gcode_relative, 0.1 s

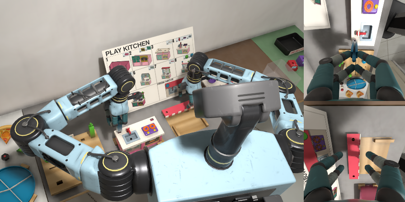R 521 -119 75, 0 0 -100, -96 -27 0, 51, tips 19 -34 131, 19 34 131, -19 34 131, -19 -34 131. L 388 214 174, -3 13 -99, -96 -28 -1, 10, tips 18 13 130, 19 -14 130, -19 -4 129, -19 6 129. Base. Camera -221 255 1109, 58 -16 -80, -18 -98 7

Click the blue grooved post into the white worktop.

T1 G91 G1 X0.0 Y0.0 Z0.0 A0.0 B0.0 C0.0 S52.0
T2 G91 G1 X-0.5 Y0.2 Z-1.9 A0.0 B0.0 C0.0 S0.0
